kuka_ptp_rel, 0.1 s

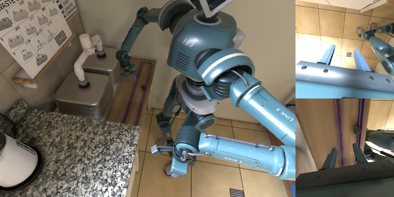R joints 36 68 -76 110 72 -69 146, 275 -306 100, -23 10 -97, -94 23 25, 44. L joints 67 104 -80 139 84 -78 5, 246 376 300, 0 -1 -100, -52 -85 0, 53. Torso joints 493. Base. Camera 416 544 927, -19 -62 -77, -96 27 2

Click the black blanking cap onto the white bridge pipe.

R: PTP_REL {A1 -1.52, A2 -0.18, A3 -0.50, A4 -1.51, A5 1.80, A6 0.53, A7 -1.82}
